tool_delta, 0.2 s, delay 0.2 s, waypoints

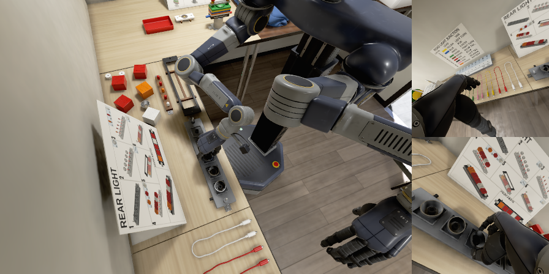R 40 759 340, 0 100 0, -93 0 -35, 28, tips 14 18 124, 16 77 125, 6 45 62, -10 43 56, -22 42 51. L 332 494 47, 0 100 0, 79 0 61, 96, tips 15 12 123, 21 -106 124, 4 -106 125, -13 -107 122, -28 -104 102. Base. Camera 792, 4 87 49, 100 -4 0

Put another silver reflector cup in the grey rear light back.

R483508471501500499509t501493500i499505500m500499510r500497507l500499506 L500500500500500500500 B500500500
